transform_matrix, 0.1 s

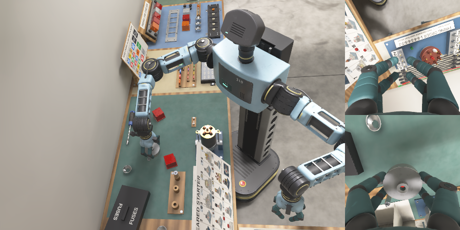R 548 -152 929, 1 0 -100, -86 -50 -1, 62, tips 19 -39 130, 19 40 131, -19 40 131, -19 -39 131. L 385 494 1086, 4 14 -99, -47 88 10, 15, tips 19 16 131, 19 -16 131, -19 -15 131, -19 15 131. Base. Camera 762 556 2124, -28 -53 -80, -75 64 -16
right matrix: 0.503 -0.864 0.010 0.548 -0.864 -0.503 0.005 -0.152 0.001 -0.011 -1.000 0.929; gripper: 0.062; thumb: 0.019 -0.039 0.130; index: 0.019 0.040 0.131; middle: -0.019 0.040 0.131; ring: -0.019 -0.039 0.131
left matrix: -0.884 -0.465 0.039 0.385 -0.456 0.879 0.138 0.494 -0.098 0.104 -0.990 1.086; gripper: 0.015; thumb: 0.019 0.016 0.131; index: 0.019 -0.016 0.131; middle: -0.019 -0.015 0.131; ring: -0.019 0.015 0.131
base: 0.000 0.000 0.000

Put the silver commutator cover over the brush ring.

right matrix: 0.257 -0.966 0.001 0.512 -0.966 -0.257 0.001 -0.115 -0.001 -0.001 -1.000 0.982; gripper: 0.047; thumb: 0.019 -0.020 0.127; index: 0.019 0.006 0.124; middle: -0.019 0.008 0.124; ring: -0.019 -0.006 0.124
left matrix: -0.884 -0.465 0.039 0.385 -0.456 0.879 0.139 0.494 -0.099 0.105 -0.990 1.086; ring: -0.019 0.016 0.131
